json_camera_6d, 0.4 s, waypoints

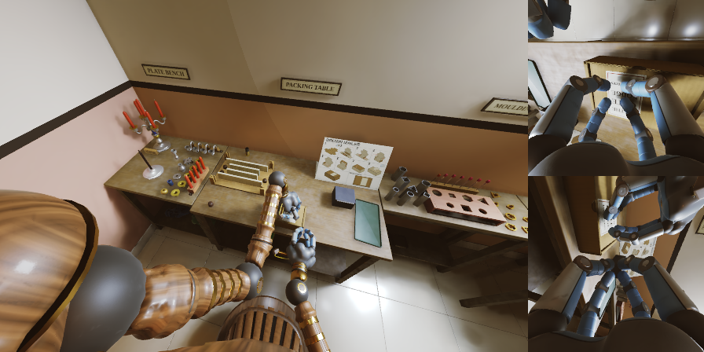R 194 284 871, 27 -48 84, 74 -46 -50, 16, tips 0 -18 179, 18 0 179, 0 18 179, -18 0 179. L 155 212 989, 33 69 64, -83 54 -15, 32, tips 0 25 178, 27 0 178, 0 -27 179, -25 -1 178. Base. Camera 1755, 0 -66 -75
{"right": {"position": [0.194, 0.284, 0.871], "rotation": [-0.623, -0.747, -0.232, 0.736, -0.459, -0.498], "gripper": 0.016, "thumb": [0.000, -0.018, 0.179], "index": [0.018, 0.000, 0.179], "middle": [0.000, 0.018, 0.179], "ring": [-0.018, 0.000, 0.179]}, "left": {"position": [0.155, 0.212, 0.989], "rotation": [0.449, 0.484, -0.751, -0.828, 0.540, -0.147], "gripper": 0.032, "thumb": [0.000, 0.025, 0.178], "index": [0.027, 0.000, 0.178], "middle": [0.000, -0.027, 0.179], "ring": [-0.025, -0.001, 0.178]}, "base": [0.000, 0.000, 0.000]}

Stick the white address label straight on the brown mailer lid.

{"right": {"position": [0.194, 0.284, 0.872], "rotation": [-0.622, -0.748, -0.230, 0.736, -0.460, -0.496], "gripper": 0.015, "thumb": [0.000, -0.017, 0.179], "index": [0.018, 0.000, 0.179], "middle": [0.000, 0.018, 0.178], "ring": [-0.018, 0.000, 0.179]}, "left": {"position": [0.155, 0.217, 0.994], "rotation": [0.446, 0.483, -0.754, -0.830, 0.538, -0.146], "gripper": 0.037, "thumb": [0.000, 0.030, 0.180], "index": [0.027, 0.000, 0.178], "middle": [0.000, -0.027, 0.179], "ring": [-0.029, 0.002, 0.180]}, "base": [0.000, 0.000, 0.000]}
